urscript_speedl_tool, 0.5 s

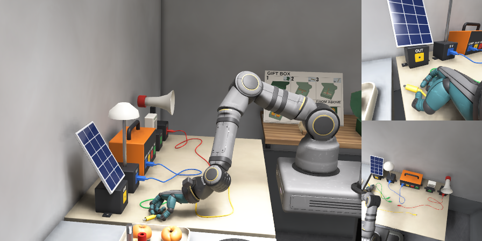R -68 578 1124, -57 70 -43, -61 0 80, 6, tips 15 26 91, 15 53 92, 5 36 63. Base. Camera 579, 0 25 97, 100 -1 0

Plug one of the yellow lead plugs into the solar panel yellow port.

speedl(in_tool([0.000, -0.001, 0.001, 0.00, 0.00, 0.00]), a=5)
rq_move(255)
set_thumb([0.000, 0.004, 0.000])
set_index([0.002, -0.015, 0.000])
set_middle([0.000, 0.000, 0.000])
set_base([0.000, 0.000, 0.000])
